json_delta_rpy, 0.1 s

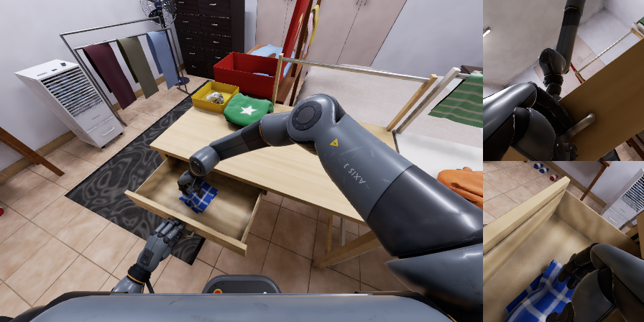R 462 195 703, -13 -13 -98, 39 90 -17, 45, tips 16 16 124, 26 77 125, 6 77 125, -15 77 121. L 311 219 701, 74 -36 -57, -52 23 -82, 22, tips 17 -27 124, 25 -66 125, 6 -66 125, -14 -66 121. Base. Head 0 50. Camera 127 0 1308, 64 0 -77, 0 -100 0

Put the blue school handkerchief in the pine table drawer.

{"right": {"position": {"x": 5.4, "y": -0.9, "z": -0.4}}, "left": {"grip": 0.24}}
